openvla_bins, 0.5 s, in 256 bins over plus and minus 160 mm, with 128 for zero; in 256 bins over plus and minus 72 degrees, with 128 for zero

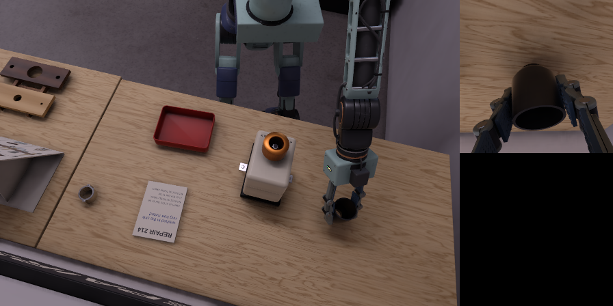R 277 148 769, 9 81 58, 97 -20 13, 53. Base. Camera 820, 3 -42 -91

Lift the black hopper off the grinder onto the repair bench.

128 134 140 128 128 128 82 128 128 128
